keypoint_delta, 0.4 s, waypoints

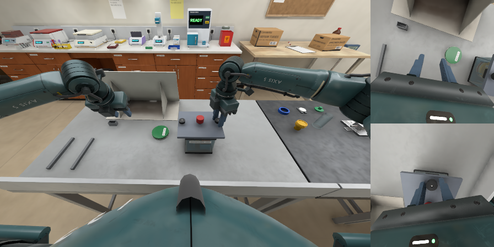R 136 357 369, 0 100 -1, 33 -1 -94, 34. L -247 319 368, -2 90 43, 100 0 5, 40. Base. Camera 498, 0 71 70, 100 0 0

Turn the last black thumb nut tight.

R500500500467500469532500532 L500500500 B500500500
